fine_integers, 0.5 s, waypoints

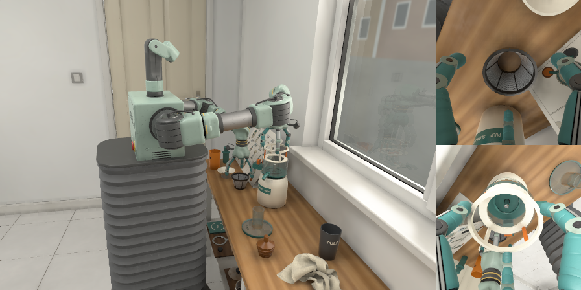R 560 -15 293, 0 0 -100, -99 -11 0, 106, tips 0 -66 147, 51 28 147, -52 28 147. L 480 183 93, 0 0 -100, 50 86 0, 133, tips 0 75 147, 65 -37 146, -65 -37 146. Base. Camera -133 -1144 740, 32 89 -32, 94 -34 2
55999,-1484,29284,-23360,20982,-11,10637,0,-6589,14728,5145,2767,14706,-5242,2758,14697,47955,18289,9330,8186,30325,-23,13326,0,7494,14675,6451,-3719,14632,-6454,-3718,14632,0,0,0

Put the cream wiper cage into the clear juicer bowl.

55949,-1475,25090,-23361,20982,-28,9138,0,-5338,14826,3535,1850,14601,-3616,1701,14677,47953,18294,9322,8188,30328,-19,13341,0,7537,14665,6466,-3720,14626,-6471,-3719,14625,2,6,2
